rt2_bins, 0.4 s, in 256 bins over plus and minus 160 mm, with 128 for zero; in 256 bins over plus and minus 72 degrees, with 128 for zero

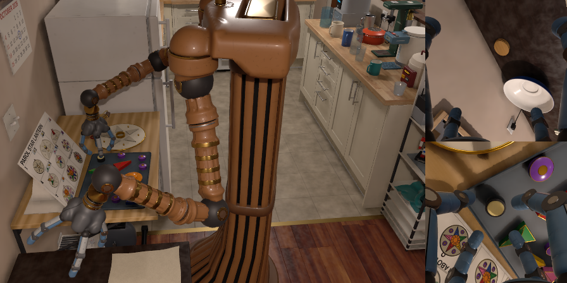R 645 -108 71, 0 0 -100, -52 85 0, 79, tips 0 -54 179, 44 0 179, 0 44 179, -44 0 179. L 413 627 245, 52 12 -85, -69 -53 -50, 195, tips 0 110 179, 110 0 179, 0 -110 179, -110 0 179. Base. Camera -169 1426 1192, 13 -83 -55, -99 -16 0

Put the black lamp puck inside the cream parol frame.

0 128 128 128 128 128 128 188 128 137 127 124 128 127 128 123 127 132 128 127 128 128 128 128 128 128 0 128 128 128 128 128 128 128 128 128 128 128 128 128 128 128
